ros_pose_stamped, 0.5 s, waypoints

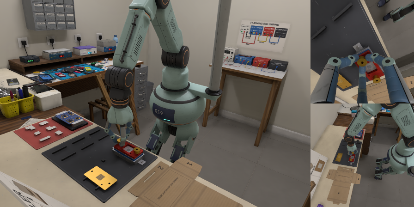R 450 73 49, 0 0 -100, -46 89 0, 20, tips 0 -18 146, 15 8 146, -15 9 146. Base. Camera 929 559 514, -75 -52 -41, -59 80 6
pose: {position: {x: 0.4496, y: 0.0728, z: 0.0487}, orientation: {x: 0.239, y: -0.971, z: 0.000, w: 0.001}}
gripper: {position: 0.0196}
thumb: {thumb_x: 0.0000, thumb_y: -0.0178, thumb_z: 0.1459}
index: {index_x: 0.0154, index_y: 0.0083, index_z: 0.1458}
middle: {middle_x: -0.0154, middle_y: 0.0093, middle_z: 0.1459}
base: {forward: 0.0000, left: 0.0000, turn_left: 0.000}

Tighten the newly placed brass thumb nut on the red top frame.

pose: {position: {x: 0.4496, y: 0.0728, z: 0.0487}, orientation: {x: -0.273, y: -0.962, z: 0.000, w: 0.000}}
gripper: {position: 0.0047}
thumb: {thumb_x: 0.0000, thumb_y: -0.0105, thumb_z: 0.1422}
index: {index_x: 0.0061, index_y: 0.0031, index_z: 0.1409}
middle: {middle_x: -0.0065, middle_y: 0.0037, middle_z: 0.1409}
base: {forward: -0.0001, left: -0.0002, turn_left: 0.000}
